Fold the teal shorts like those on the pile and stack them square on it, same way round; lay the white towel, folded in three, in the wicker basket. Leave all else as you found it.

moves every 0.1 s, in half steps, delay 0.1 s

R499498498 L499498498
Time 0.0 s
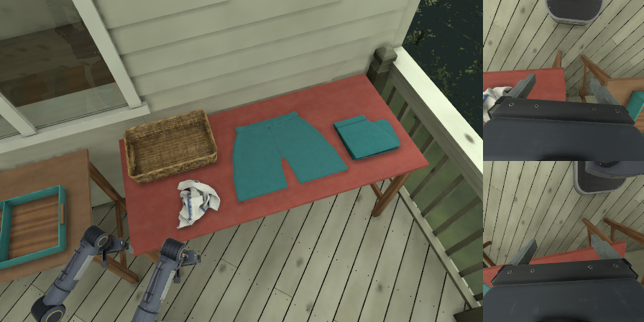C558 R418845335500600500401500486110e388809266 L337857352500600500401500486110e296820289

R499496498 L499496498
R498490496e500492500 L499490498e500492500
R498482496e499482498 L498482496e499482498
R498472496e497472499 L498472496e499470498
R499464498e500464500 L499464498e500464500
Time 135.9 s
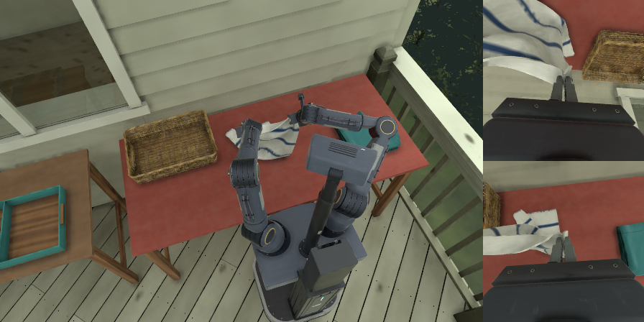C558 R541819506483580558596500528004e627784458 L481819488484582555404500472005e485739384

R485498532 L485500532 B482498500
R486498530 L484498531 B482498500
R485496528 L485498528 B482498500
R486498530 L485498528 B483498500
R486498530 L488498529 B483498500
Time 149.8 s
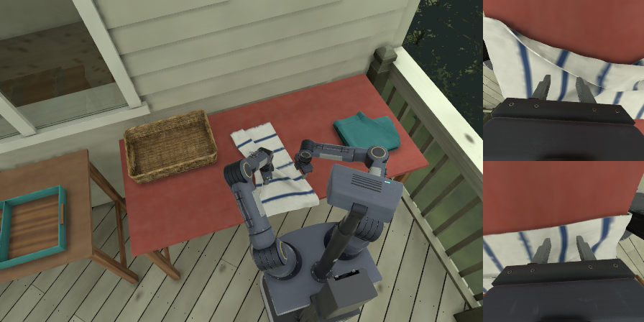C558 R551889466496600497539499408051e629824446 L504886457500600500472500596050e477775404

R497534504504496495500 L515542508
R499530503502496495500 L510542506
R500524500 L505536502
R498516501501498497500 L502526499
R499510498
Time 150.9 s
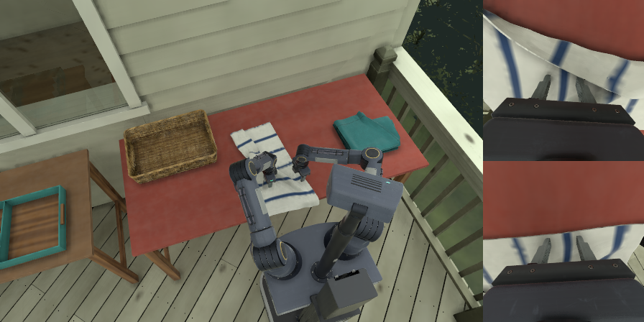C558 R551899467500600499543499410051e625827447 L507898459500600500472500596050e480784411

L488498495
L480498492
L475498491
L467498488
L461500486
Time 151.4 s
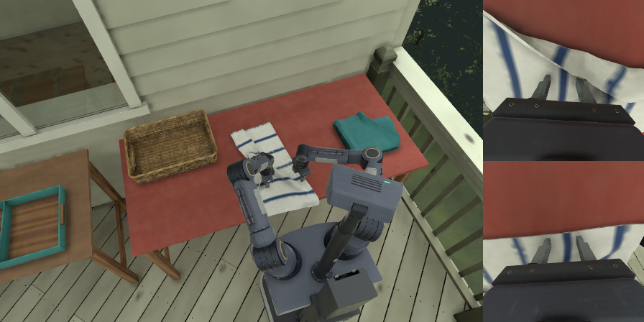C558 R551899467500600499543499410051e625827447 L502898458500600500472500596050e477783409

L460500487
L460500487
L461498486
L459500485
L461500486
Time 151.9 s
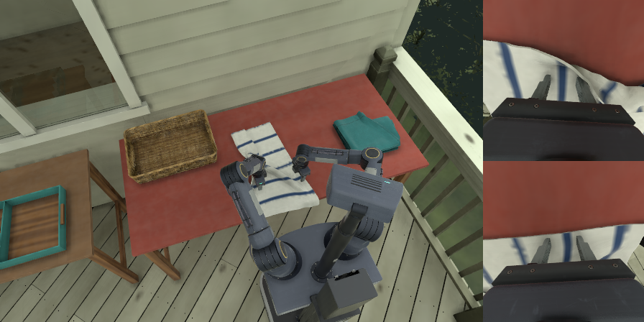C558 R551899467500600499543499410051e625827447 L492898455500600500472500596050e471782406

L462500488
L465498489
L469498489
L478498491
L485500492
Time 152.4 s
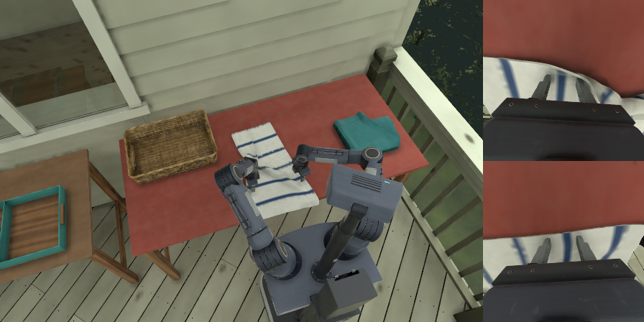C558 R551899467500600499543499410051e625827447 L484898453501600500472500596050e466782403

L491500496
hold
hold
hold
hold
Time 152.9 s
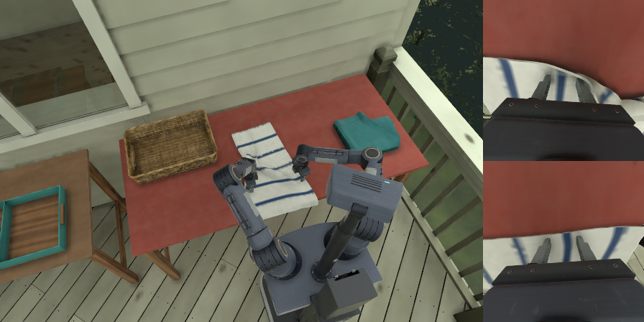C558 R551899467500600499543499410051e625827447 L482899453500600500472500596050e465782402

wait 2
L495498498
L489498497
L487498496499500503500
L486500494
L487500496
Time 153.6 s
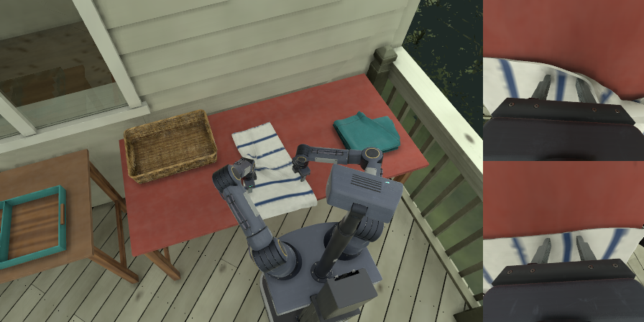C558 R551899467500600499543499410051e625827447 L480899452499600500472500596050e465781402

L487500496
L492498497
hold
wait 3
L501500497
R502502499 L501502497
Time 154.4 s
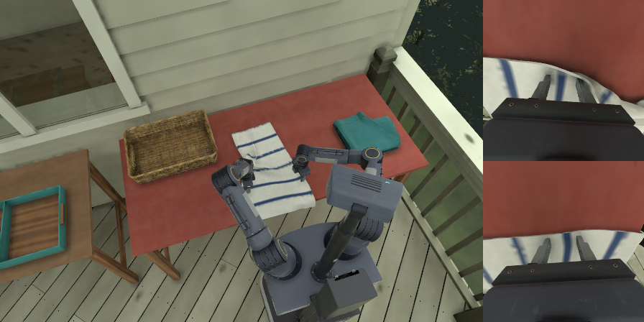C558 R551899467500600499543499410051e625827447 L478899452499600500472500596050e464782401

L499504498
R499504498 L499506498
L499506498
L499506498
hold
L499504498
hold
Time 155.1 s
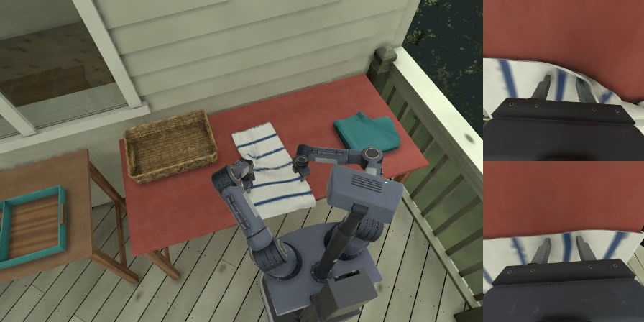C558 R551899467500600500543499410051e625827447 L478899452499600500472500596050e464782402

hold
R501502497500500500490 L499504498500500500490
R501502497500500500490 L499504498500500500490
R501504497500500500490 L499504498500500500490
hold
R502502499500500500490 L501504497500500500490
R502502499500500500490
R501504497500500500490
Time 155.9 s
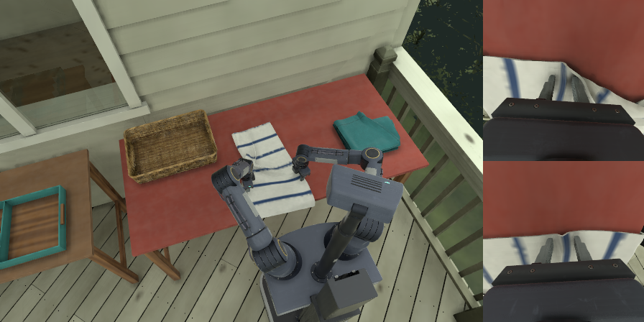C558 R550899467500600500543500410041e625827447 L478899452499600500472500596033e463782402

R501504497500500500490
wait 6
R501502497500500500490 L501504497500500500490
R501502497500500500490 L501504497500500500490
R501504497500500500490 L501504497500500500490
R502504499500500500490
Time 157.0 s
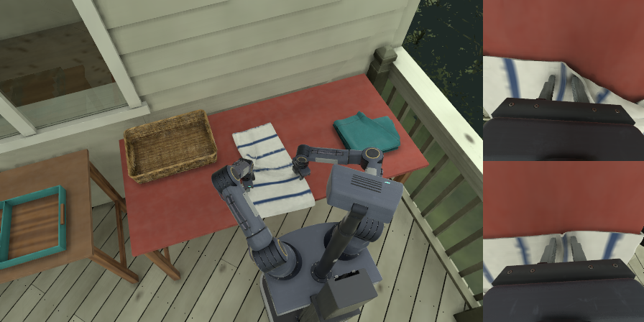C558 R550899467500600500543500410022e625827447 L478899452499600500472500596024e464782402

L501504497500500500493
hold
hold
hold
hold
hold
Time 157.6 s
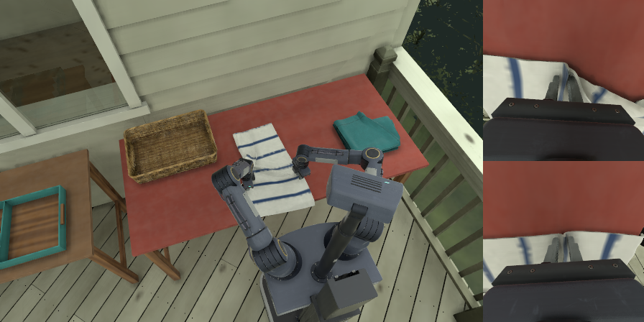C558 R550899467500600500543500410019e625827447 L478899452499600500472500596018e464782402

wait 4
R501504497499500498491 L501504497500500500491
R502504499499500498491 L501506497500500500491
R502504499500500500491 L501504497500500500491
L501504497499500498492
R501502497500500500495
R501504497500500500495
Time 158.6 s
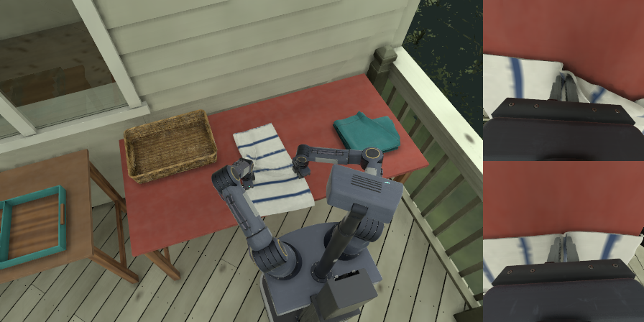C558 R550899468500600500543500410011e625827447 L478899452500600500472500596007e463782402

R501504497500500500495
hold
hold
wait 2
R502502499500500500490
L500506496
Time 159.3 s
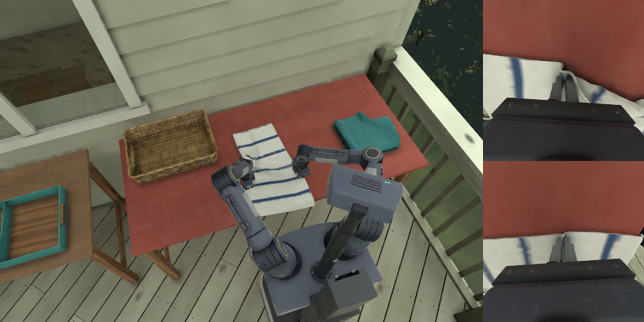C558 R551899467500600500543500410005e625827447 L478899452500600500472500596007e463782402

R500504500
L500504496
hold
hold
hold
L500506496
hold
L500504496
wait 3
R501502497 L500506496
hold
hold
R500504500 L500504496
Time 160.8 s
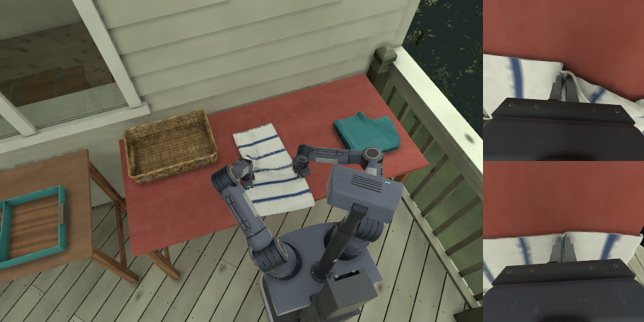C558 R551899467500600500543500410005e625827447 L478899452500600500472500596007e463782402

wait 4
L500506496
hold
hold
L500504496
hold
hold
L500506496
hold
hold
L500504496
hold
hold
L500506496
R501502497
hold
L500504496
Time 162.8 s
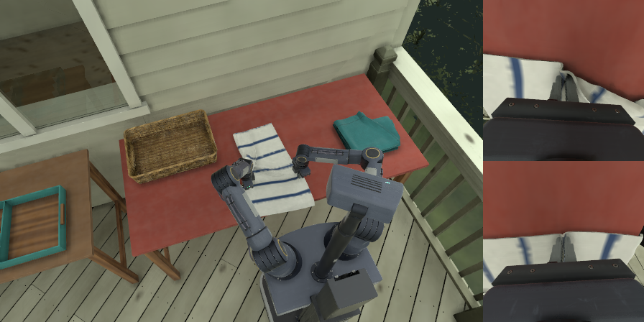C558 R551899467500600500543500410005e625827447 L478899452500600500472500596007e463782402

R500504500
hold
hold
hold
L500506496
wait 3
R502494499500502500500 L500496496500502500500
R500484500500506500500 L499484494
R501468502499510503500 L499468494501504497500
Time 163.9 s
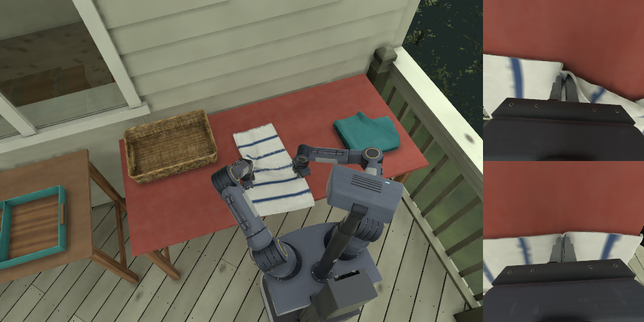C558 R551899467500600499543500410005e625827447 L478899452500600500472500596007e463782401

R501452502498514505500 L499454494502504495500
R502442504498516505500e514476497 L499442494502506495500
R500438504498516505500e508480498 L500436496502506495500
R499434507502510504500e506474499 L501434497503504496500
R499430507504504503500e504464498 L500432500506500499500e500476487
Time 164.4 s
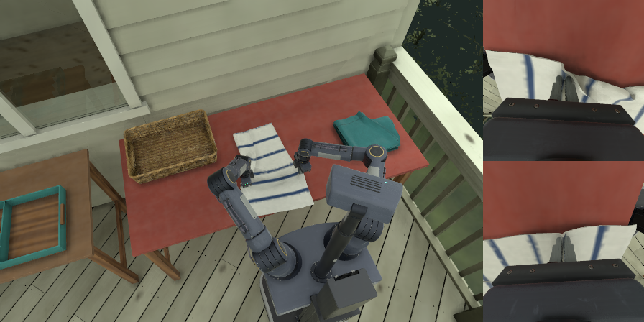C558 R551887469496600499532500405004e627821446 L478888451503600501476500597007e461775395

R499434507505500502500e502464499 L500436500507500501500e503468467
R497434508508500503500e499466498 L499432503507498501500
R496434509508500503500e501468497 L499432503505498502500
R496434509507498501500e495466498 L498434505505498502500
R498434513505498502500e498466496 L498434505508498503500
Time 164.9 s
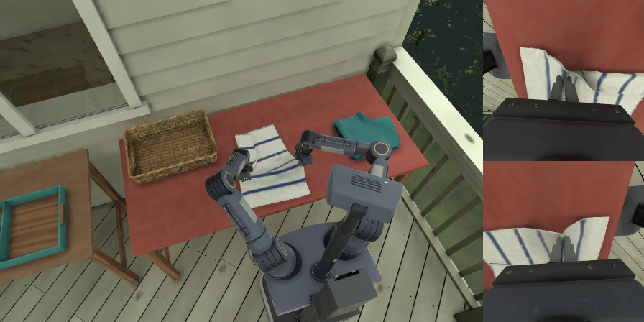C558 R550870471494600504531506405004e628812446 L478871452503600506476495597007e461766386

R497432511508498503500e500468496 L497432506508498503500
R498434510 L499434507505498502500
R498434513507500501500 L497434508505500502500
R496434513508498503500 L497434508507500501500
R497434511508498503500e495468494 L497434508507498501500
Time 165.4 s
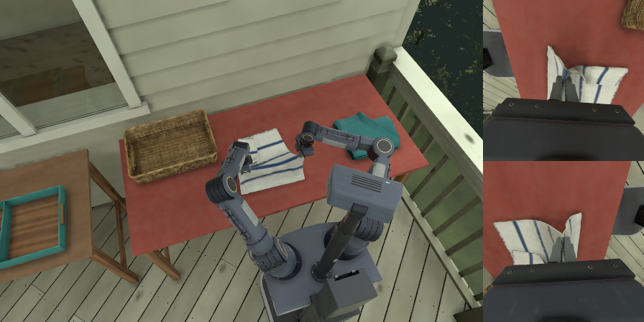C558 R549854474493599509532511406004e628803445 L477854454501599512475489596007e463758379

R498434513508498503500e491474496 L497434508506498503500
R498434513508498503500e489474497 L498434510506498503500
R498434513508498503500e488470495 L498434510507498501500
R497434511507500501500e490472494 L497436508507498501500
R497434511508500503500 L497434508508498503500
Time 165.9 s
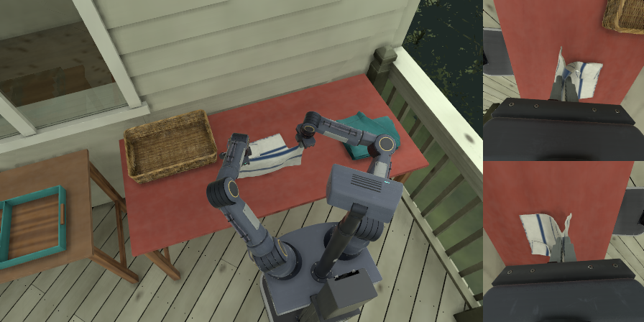C558 R548837478490598515534518408004e626795443 L477837457500598518473483595006e465754373

R497432511510498502500 L497432508509500504500
R499434512511498503500 L497434508511500503500
R497434511512500505500 L497434508511500503500
R497434511513500504500e491474491 L497434508511500503500
R497432511513500504500e489476492 L498432510511500503500
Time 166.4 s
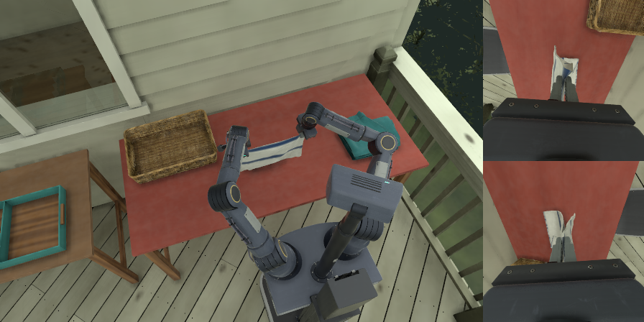C558 R547819482488596524534527410004e624785440 L476819460497596527473474593006e468749366

R498432510513500502500e489476492 L498432510513500504500
R499434512513500502500 L498434510513500504500
R499434512513500504500 L498432510513500504500
R498434510513500504500 L498436510511500503500
R498434510513500504500 L499434512511500503500
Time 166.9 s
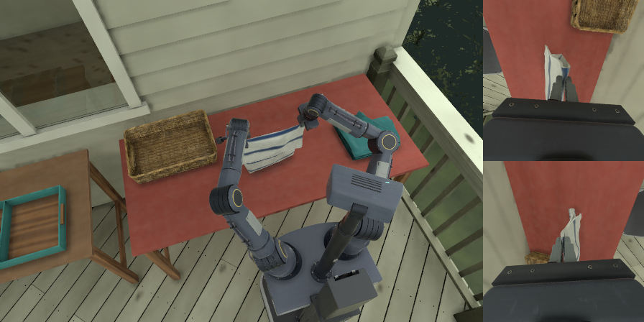C558 R547802485485593534533537413004e621778437 L475802463494593537474463589006e470747363

R497432511513500504500e484478490 L499432512513500502500
R497434511513500504500e482480491 L501432511513500504500
R498434510513500504500e482480491 L498436510512500505500
R499432512513500504500 L499434512513500504500
R499432512513500504500 L499434512513500502500
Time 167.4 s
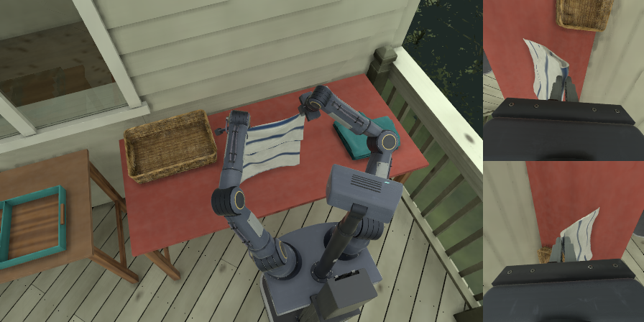C558 R546785488482588544532547418004e618772434 L475785466491588546476453585006e471746362

R498434510513500504500 L499432512513500502500
R498434510513500504500 L499434512512500505500
R500440509513502502500 L499440512512500505500
R500446509511502503500e477486494 L498448510511500503500
R498458505508500503500 L499460507508500503500
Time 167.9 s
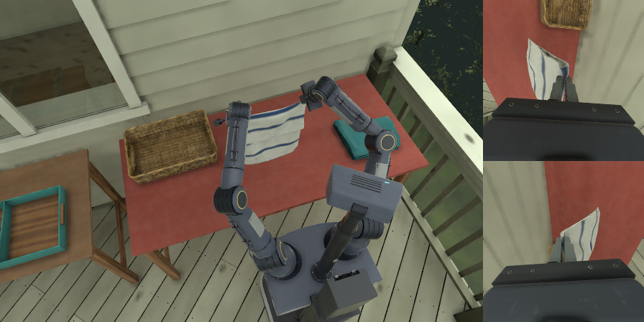C558 R546771491480583551530555422004e614767431 L475771469489583554477445580006e473746363

R500472504505500502500 L500470504505500502500
R500484500 L501484502
R501492497503500501500
hold
hold
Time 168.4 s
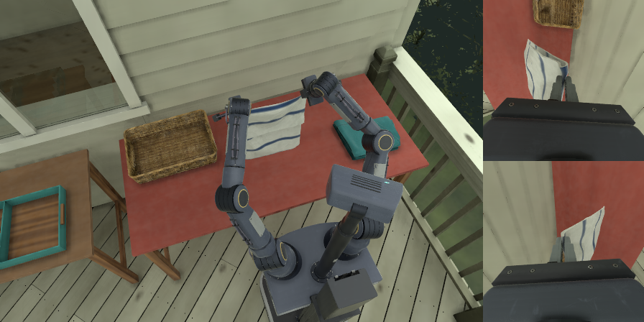C558 R546764492479581555529558424004e611765430 L475765471488581558478441578006e474746364

hold
hold
hold
L502496495
hold
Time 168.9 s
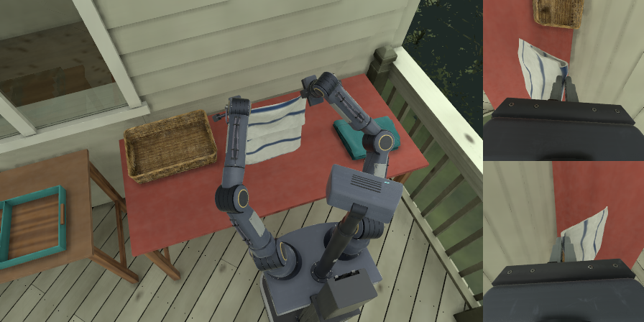C558 R546764492479581555529559425004e611766430 L475765471488581558478441578006e474746364

hold
hold
hold
hold
hold
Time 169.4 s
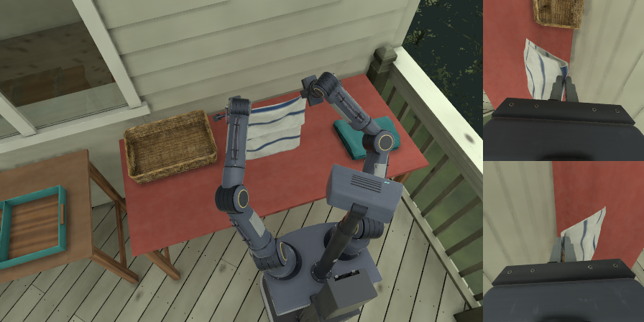C558 R546764492479581555529559425004e611766430 L475764471488581558478441578006e474746364

hold
hold
hold
hold
hold
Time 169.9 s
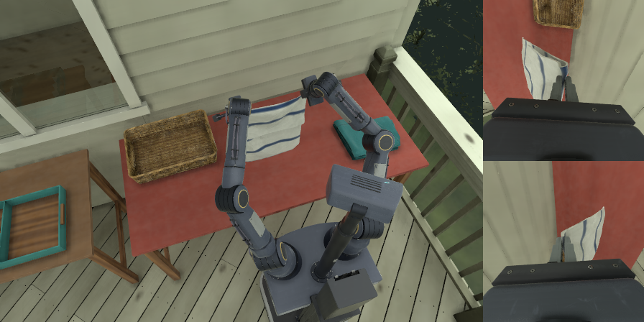C558 R546764492479581555529559425004e611766430 L475765471488581558478441578006e474746364

hold
hold
hold
hold
hold
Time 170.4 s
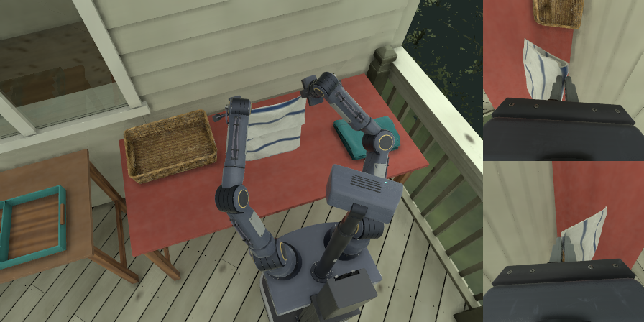C558 R546764492479581555529559425004e611766430 L475765471488581558478441578006e474746364

hold
hold
hold
hold
hold
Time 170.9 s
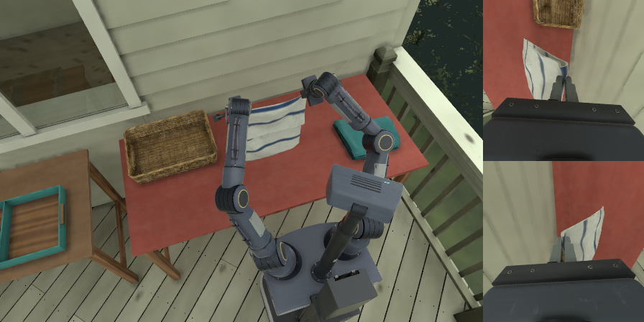C558 R546764492479581555529559425004e611766430 L475765471488581558478441578006e474746364

hold
hold
hold
hold
hold
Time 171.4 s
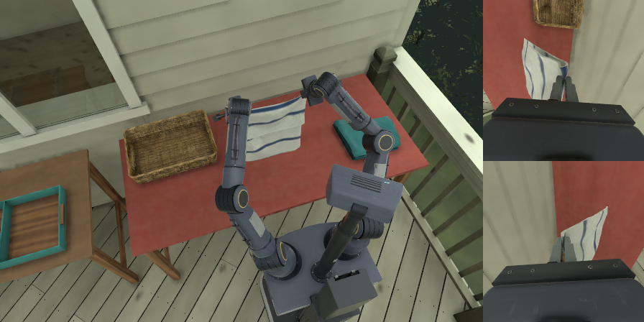C558 R546764492479581555529559425004e611766430 L475765471488581558478441578006e474746364

hold
hold
hold
hold
hold
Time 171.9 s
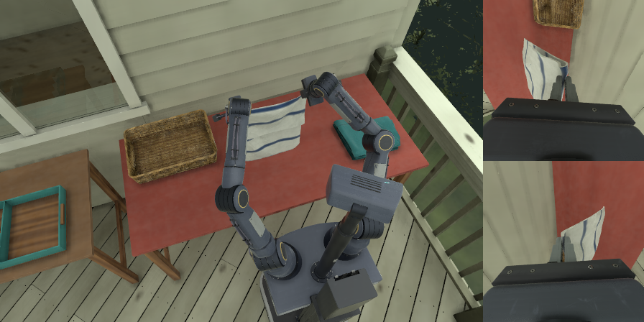C558 R546764492479581555529559425004e611766430 L475765471488581558478441578006e474746364

hold
hold
hold
hold
hold
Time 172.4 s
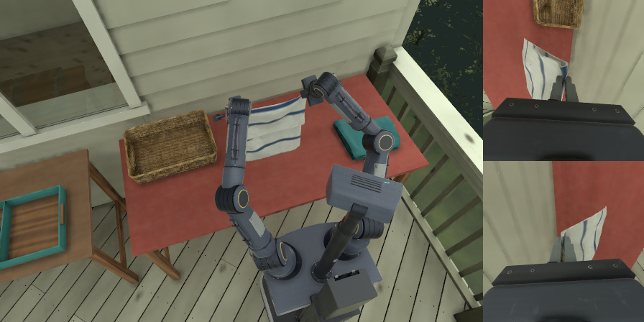C558 R546764492479581555529559425004e611766430 L475765471488581558478441578006e474746364

hold
L501498497500500500497
hold
hold
hold
hold
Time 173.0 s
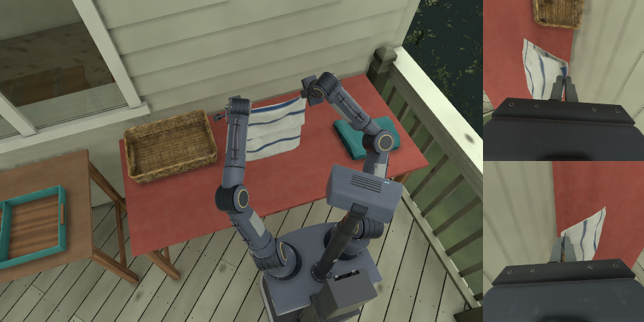C558 R546764492479581555529559425004e611766430 L475764471488581557478441578005e474746364

hold
hold
hold
hold
hold
hold
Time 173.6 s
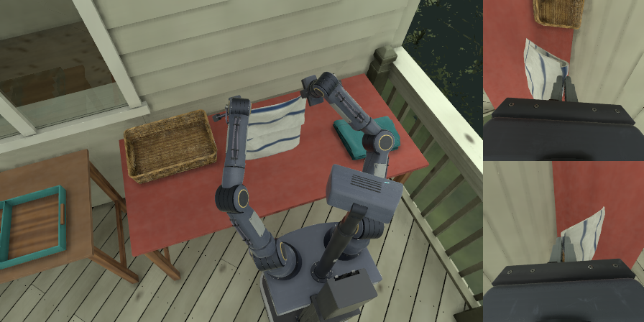C558 R546764492479581555529559425004e611766430 L475765471488581557478442578005e474746364

hold
hold
hold
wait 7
B501502500
B503508500
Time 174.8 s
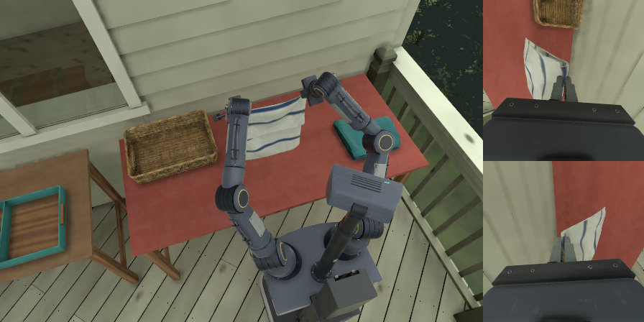C558 R546764492479581555529559425004e611766430 L475764471488581557478442578005e474746364

L499500498 B506516500
B510525500
B513532500
B516539500
B519545500
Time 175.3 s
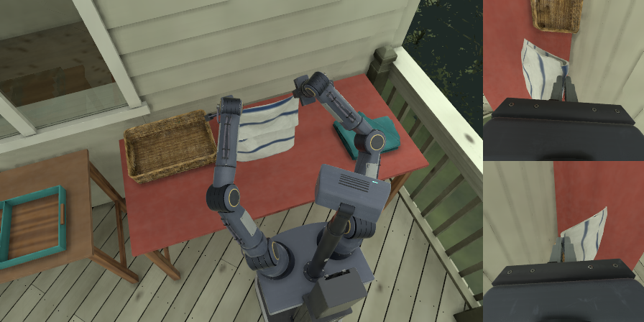C558 R534765493479581555529559425004e597766431 L463765472488581557478442578005e460746366

B521552499
B523557499
B525562500
B527565500
B527567500
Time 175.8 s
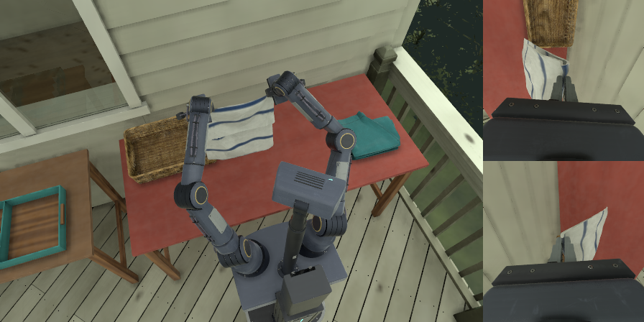C558 R504764496479581555529559425004e566766435 L433765475488581557478442578005e428746369

B528570500
B528569500
B528569500
B527568500
B527566500
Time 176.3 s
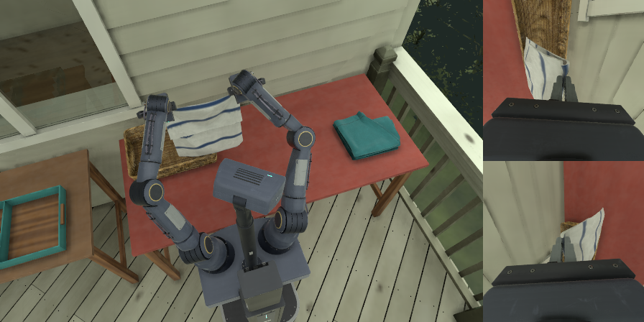C558 R465764500479581555529559425004e528766438 L394765479489581557478442578005e390746373

B526563499
B524559499
B522555500
R501498497 B520548500
B517542500
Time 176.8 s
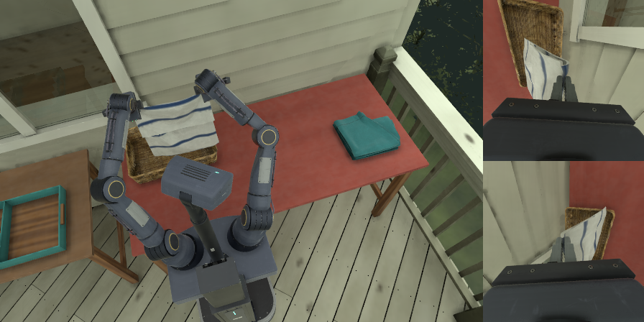C558 R432764504479581555529559424004e496765442 L361765482489581557478442578005e358746376

B515536500
B511529500
B508521500
B505513500
hold
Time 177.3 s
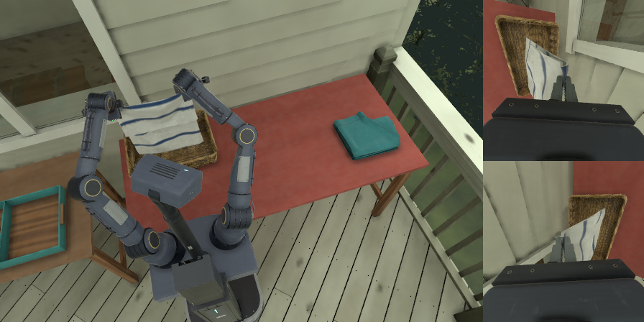C558 R416764505479581555529559424004e481765443 L345765484489581557478442578005e344746377

hold
hold
hold
hold
hold
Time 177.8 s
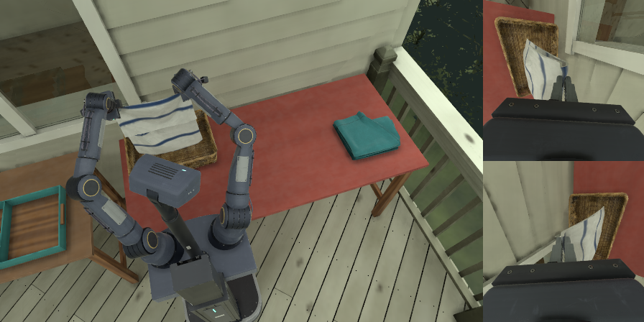C558 R416764506479581555529559424004e481766443 L345765484488581557478442578005e344746378

hold
hold
hold
hold
hold
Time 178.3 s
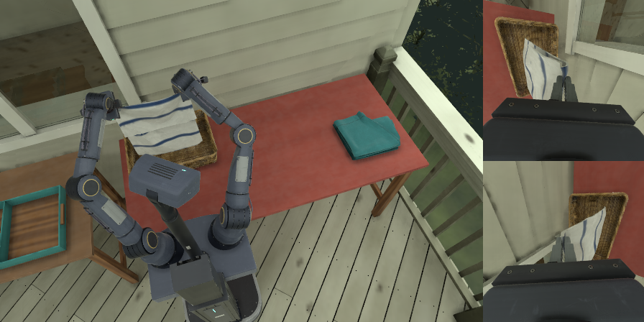C558 R416764506479581555529559424004e481766443 L345765484489581557478442578005e344746378

hold
hold
hold
hold
hold
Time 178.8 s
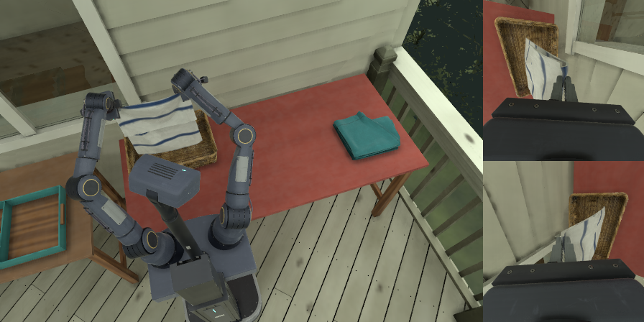C558 R416764506479581555529559424004e481766443 L345765484489581557478442578005e344746378

hold
hold
hold
hold
hold
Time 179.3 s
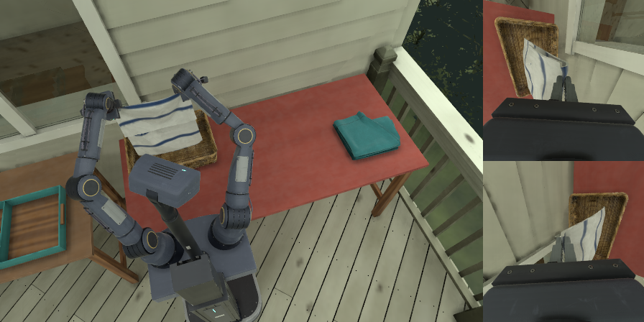C558 R416764506479581555529559424004e481766443 L345765484489581557478442578005e344746378

hold
hold
hold
hold
hold
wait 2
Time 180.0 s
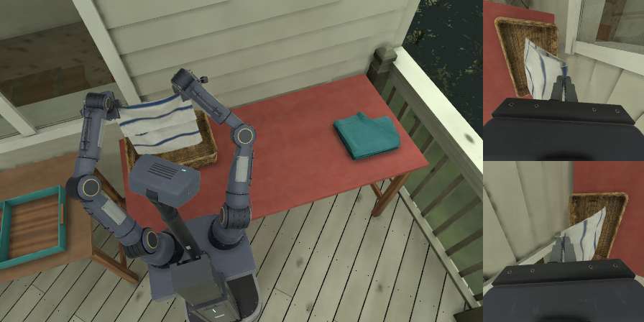C558 R416764506479581555529559424004e481766443 L345765484489581557478442578005e344746378

hold
hold
hold
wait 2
R502504495 L502504495
R501512493 L501510493
